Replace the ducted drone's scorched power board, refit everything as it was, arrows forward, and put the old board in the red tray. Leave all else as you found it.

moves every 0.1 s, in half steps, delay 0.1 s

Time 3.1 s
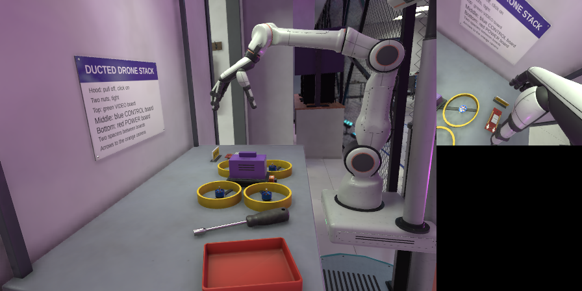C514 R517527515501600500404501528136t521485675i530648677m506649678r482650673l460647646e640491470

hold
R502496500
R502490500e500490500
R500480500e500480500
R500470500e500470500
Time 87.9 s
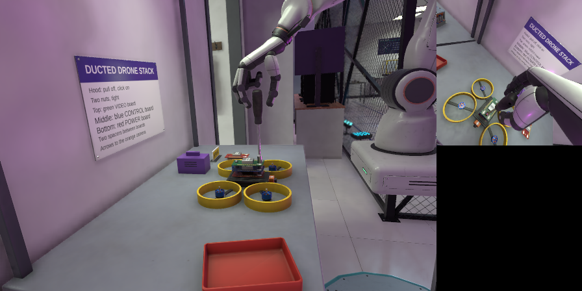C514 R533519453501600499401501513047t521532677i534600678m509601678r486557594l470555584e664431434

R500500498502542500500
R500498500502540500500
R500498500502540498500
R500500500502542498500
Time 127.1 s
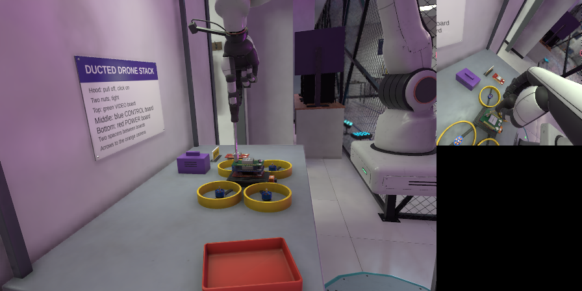C514 R514516459497600498518502598026t522542676i534589678m509590678r486561579l469559572e616431437

R500494498502500498500
R498492498505500497500
R498494498
hold
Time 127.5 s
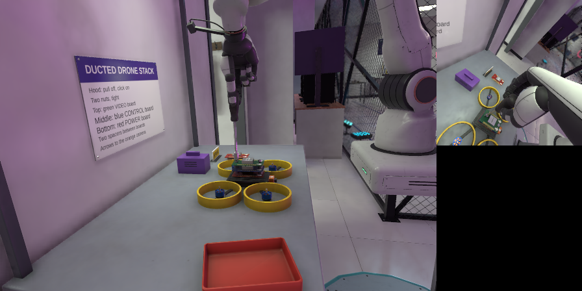C514 R514516459498600500518500598026t522542676i534589678m509590678r486561579l469559572e614432436

hold
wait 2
R502500500
hold
hold
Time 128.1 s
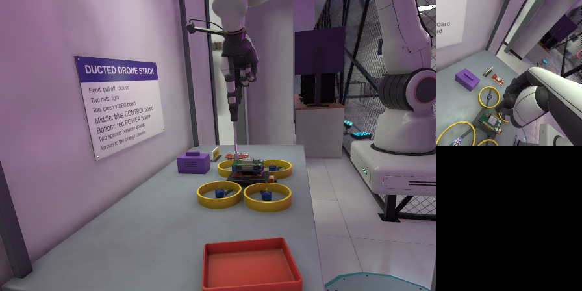C514 R513516458498600500518500598026t522542676i534589678m509590678r486561579l469559572e614432436

hold
R504498503
hold
R503498505
R501500504
R502502502
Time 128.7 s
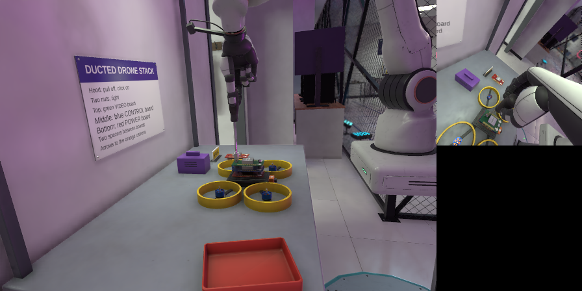C514 R514516459498600500518500598026t522542676i534589678m509590678r486561579l469559572e614432436

R502504500
R504504501
R504504503
hold
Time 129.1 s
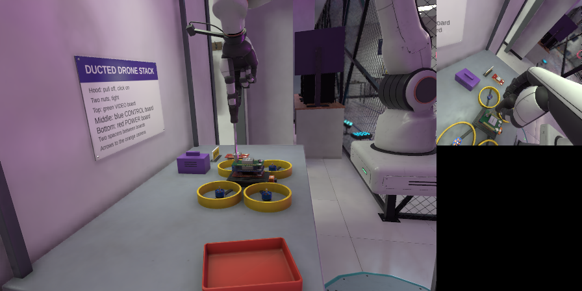C514 R514517459498600500518500598026t522542676i534589678m509590678r486561579l469559572e614432436

hold
hold
R502502500
R502506500
hold
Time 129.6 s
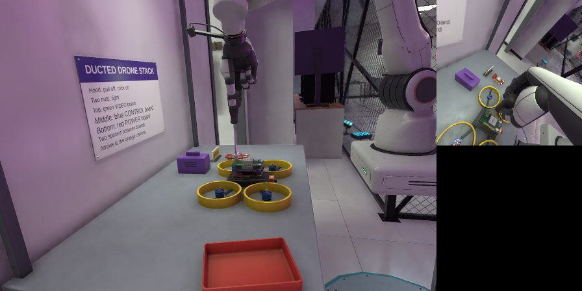C514 R513518459498600500518500598026t521542676i534589678m509590678r486561579l469559572e613432436

hold
Rt500512497i499493498m500494498
R504498501t500504499i500498499m500498499
R502498500500506500500t500499500i500501500m500501500
R502498500500514500500t500499500i500502500m500501500
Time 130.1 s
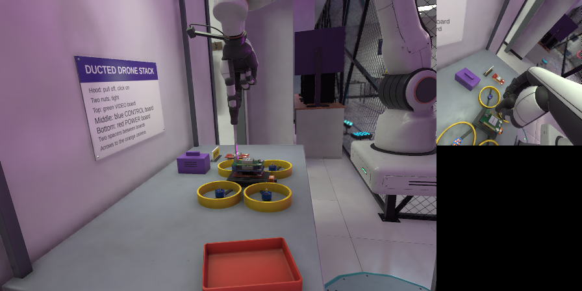C514 R514518459498600500518500598028t521541676i534590678m509590678r486561579l469559572e613432436

R500500500500526498500t500499500i500502500m500502500
R500500500500536498500t500498500i500503500m500502500
R498500500498542498500t501494500i500507500m500507500r500499502l500499502
R500498498498542498500t500492500i500508500m500508500
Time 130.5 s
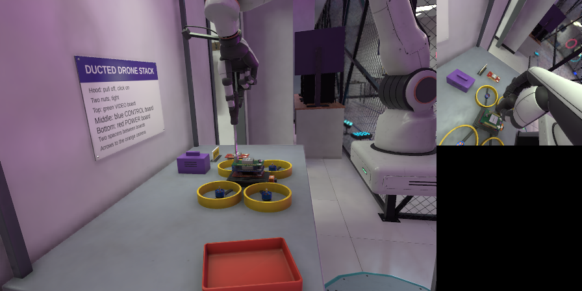C514 R513518459499600501540500592033t521539676i534593678m509593678r486561579l469559572e605435436

R500500500498530498500t500495500r500497508l501497507
R502500500498522500500r500498505l501498505
R504498503498530500500r500496506l502497505
R502498502500542500500r500497505l501499506
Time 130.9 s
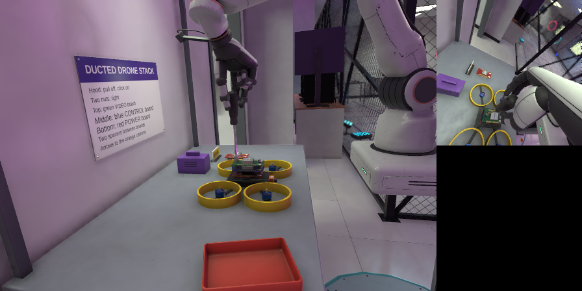C514 R513518458500600500560500580046t521533676i534600678m509600678r486558586l469556578e598438436

R502500502500560500500
R502500500498572498500r500500503
R502500502498564498500r500501502
R502502502498546500500t500502501i500497500m500497500r500502503l500500501
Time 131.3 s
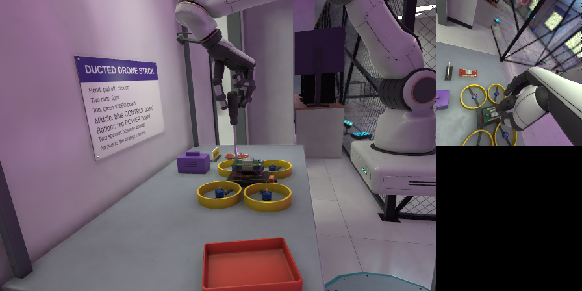C514 R513518458500600501589500545046t521533676i534600678m509601678r486556591l470555584e587445439

R504500503498524500500t500504501i500495500m500494500
Rt500504500m500495500
Ri499499500m500498499
Rt501508498i499497499m500497498r500500497l501501498
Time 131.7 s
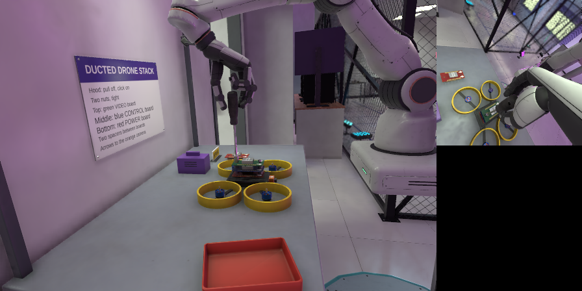C514 R513518458500600500595500530038t521536677i534595678m509595678r486557594l469555585e585446441

R504498501t500504500i500495500m500495500r499500500l501500500
Ri500496500m500496500
Rt499497501i500497501m500497501r500500501
Rt500497500i500503500m500496500
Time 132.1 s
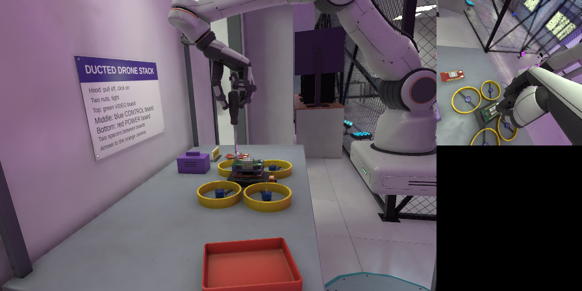C514 R513518458500600500595500531030t521540677i534592678m509591677r485557594l470555584e585446441

Ri500503500m500496500
Rm500495500
Rm500495500
Rt500505499i500498499m500499499
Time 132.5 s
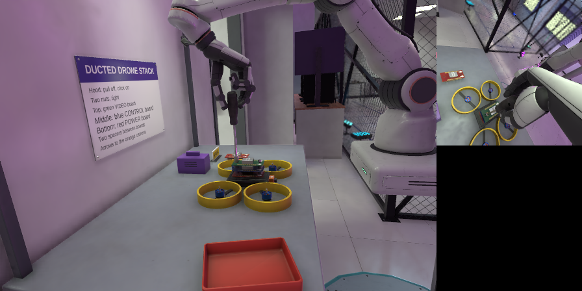C514 R513518458500600500595500531033t521537677i534595678m509587678r486557594l470555585e585446441

Rt501513498i499494499m500498498r500500497l500501497
Rt501519496i499492498m499495497r500500496l501500496
Ri499493499m499492497r500500496l501501496
Rt500515496i499493498m499489496r500500496l501501496
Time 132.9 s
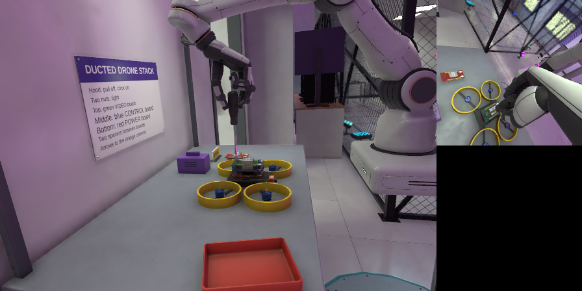C514 R513518458500600500595500531027t522542676i533591677m509588678r486557590l470556581e585446441

Rt500509498i500496499m500491497r500500496l501501496
Rm500492497r500501496
Rr500501496l500501497
Rr500501496l500501497
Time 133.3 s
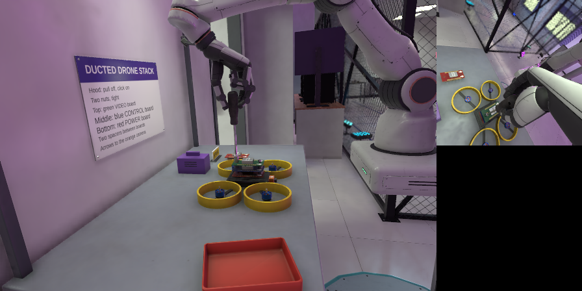C514 R513518458500600500595500531027t522541676i533590677m509587678r486557586l470557577e585446441

Rt500513497i499496499m500491497r499501496l500501497
R502500500t501521494i499492498m499488495l500501498
R502504500t501522494m499487495r499502498l500501498
R502506500500496500500t501523493i499491497m499486494r500502498
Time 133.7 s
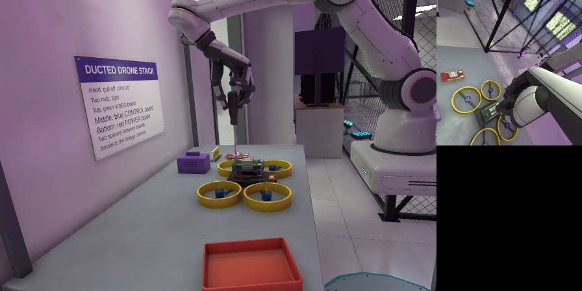C514 R513518458500600500595500531026t522541676i533589677m509587678r486558581l469558574e585446441

R504508501500486500500t502527492i498489497m500485494l500501499
R504508501500466500500t502530490i498488496m499483493r500502499
R504506501500446500500t503533488i498487496m499482492
R502506500502438500500t502533489
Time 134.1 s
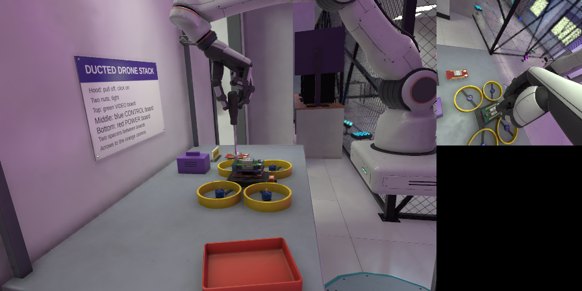C514 R513518459500600500588500547025t522542676i533589677m508587677r486561580l469560572e589443439

R502506500502442500500i498486496m500483493
R504506499500462500500t496532489
hold
Rt490531489
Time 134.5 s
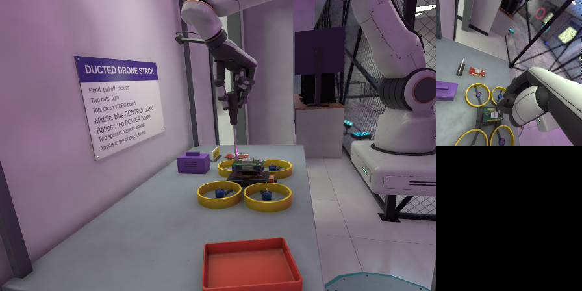C514 R513518458500600499568500573023t530543676i533590677m508584677r486561580l469560572e596439437

hold
R502506502502494500500t489530489m500486493
R502504502502474500500t488529490i499486496m500487494
R502500500500450500500t487528491i499487496
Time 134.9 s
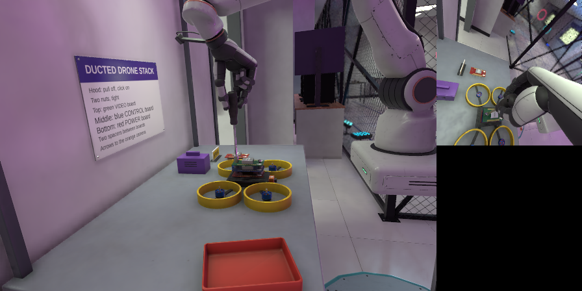C514 R513519458500600500566500575023t530543676i533590677m509584677r486561580l469560572e597438436

R504498501500422500500t486527491m500488495
R504498501502402502500t496526492i498490497m499484494
R504496501502394502500t502526492i498493498m499483493
R504494501500396502500t505525492
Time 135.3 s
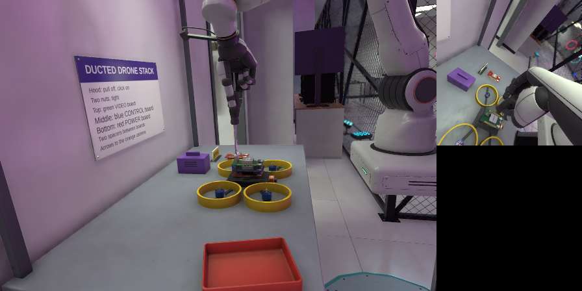C514 R513519458501600500511500599024t515542676i534586677m509588678r486561580l469560572e616431437

R504492501499398504500
R504492501499398504500
R506490501499410504500t505525492
R504492501499430504500
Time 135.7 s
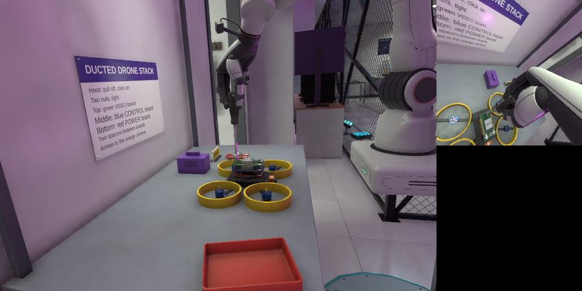C514 R513518458502600500439501579024t517542676i534587677m509588678r486561580l469560572e637428439

R504494501499438504500
R502496502499442504500
R502494502499448504500
R502494502500456502500t504525492
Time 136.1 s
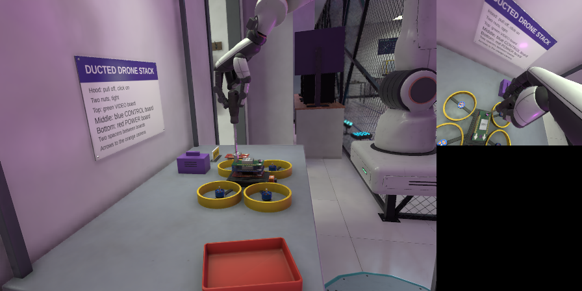C514 R513518458501600500410501544024t518542676i534587677m509588678r486561580l469560572e644428439

R502494502500456502500
R501496504498456502500
R503496505498456502500
R502496502500456502500
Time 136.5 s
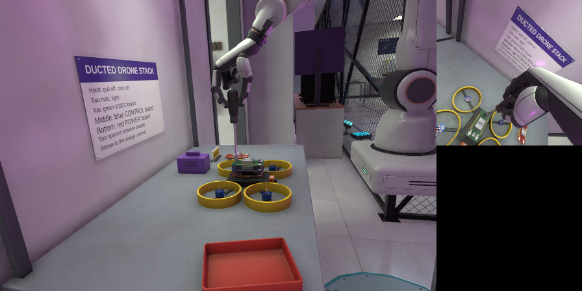C514 R513518458501600501401501512024t520542676i534588677m509588678r486561580l469560572e643428438

R502496502500456502500
R502498502498456502500t504525492i498491497
R502498502498456502500
R500498502500452500500
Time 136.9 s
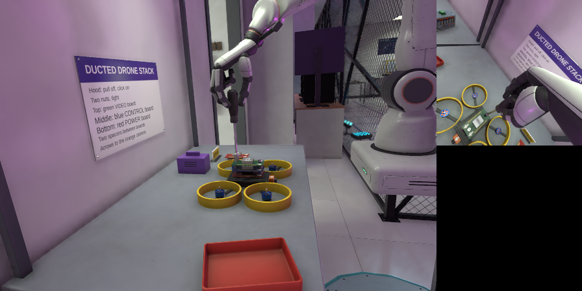C514 R514518458500600501402500479024t520542676i534588677m509588678r486561580l469560572e639428440

R500498502500444500500
R502498502498440500500
R502498502498436500500
R502500502498426500500
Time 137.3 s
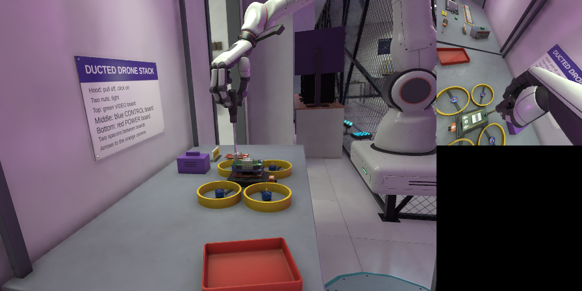C514 R513518458500600501419500441024t521542676i534588677m509587678r486561580l469560572e628429444

R502500502498416500500
R502502502498408498500
R500502502500404498500
R500502500500412498500
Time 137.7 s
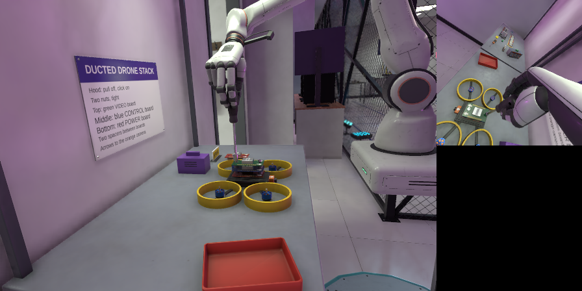C514 R513518458498600501472500404024t521542676i534588677m509587678r486561580l469560572e609434453

R502502498499430496500
R502502500499454496500t502514496i499495498m499491496
R502502500501486496500t500501500i500499500m500499500
R504502501501508496500t500499500i500501500m500501500
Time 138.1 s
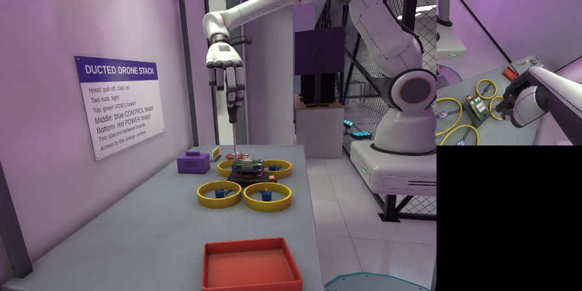C514 R513518458499600499516500401025t521541676i534588677m509587678r486561580l469560572e599439455

R504502501500522498500t500499500i500502500m500502500
R504502503500534498500t500499500i500502500m500502500
R504500503500550500500t500498500i500503500m500503500
R504498501500566500500t500493500i500508501m500511500r500499502l500499502
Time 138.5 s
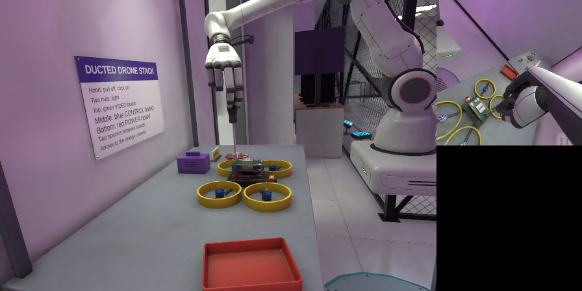C514 R513518458501600500496500400030t521539676i534590677m509590678r486561580l469560572e604436454

R504496501500582500500i500509501r500500505l501497507
R504496501500592502500r500498506l500498505
R504496501501590504500i499503500r500495507l501498507
R504496499501582504500r500496506l500500504
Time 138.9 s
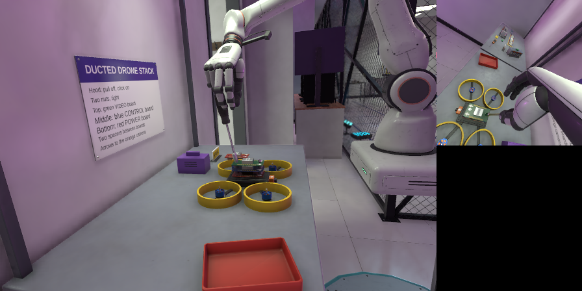C514 R513518458502600500439501421046t521533676i534599678m509600678r486560586l469557578e622430447

R504496499502574502500r500498505l501500502
R504496499502564502500i500501500r500500503l501500502
R502496500502556502500r500500503
R502498500502556502500r500501502l500500502
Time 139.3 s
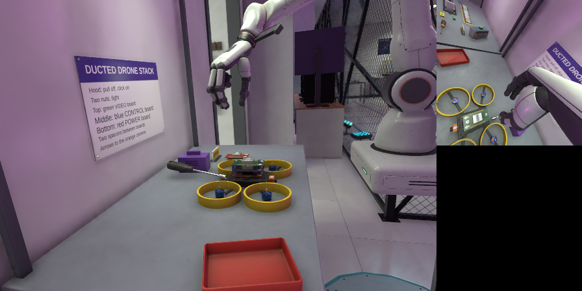C514 R513518458501600500408501462047t521532676i533600678m509601678r486556592l470557582e635428441

R502498498502552502500r500501502l500499502
R502498498502546502500
R502498498502544500500
R502498500502542500500
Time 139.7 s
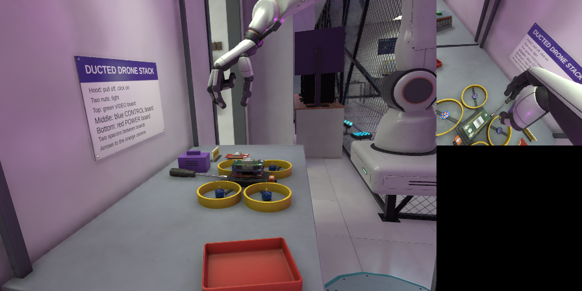C514 R513518458501600499400501499047t521532676i534601678m509601678r486557594l469556584e643428439

R502498500502542500500
R502498500502542500500
R500498498502542500500
R500500498502544500500
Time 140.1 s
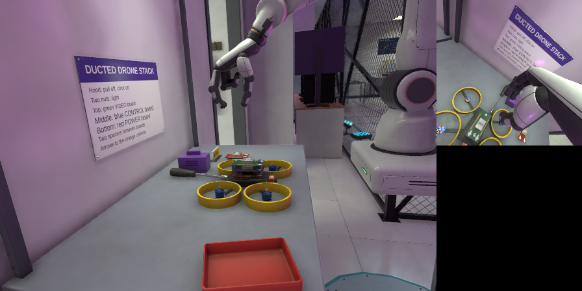C514 R513518458500600499405500530047t521532676i534601678m509601678r486557594l469556584e645428439

R500500500500544500500
R502500500500546498500
R502500500502558498500
R500500500502568498500
